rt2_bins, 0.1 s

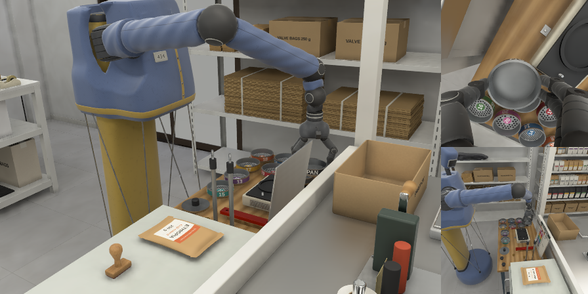R 810 21 867, 1 -1 -100, -87 -49 0, 94, tips 0 -60 177, 15 56 178, -15 56 178. Base. Camera 1409 -1474 1556, -53 77 -36, 83 55 -4

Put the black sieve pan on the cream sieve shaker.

0 119 117 131 127 129 103 123 128 128 128 128 128 128 128 128 128 128 128 128
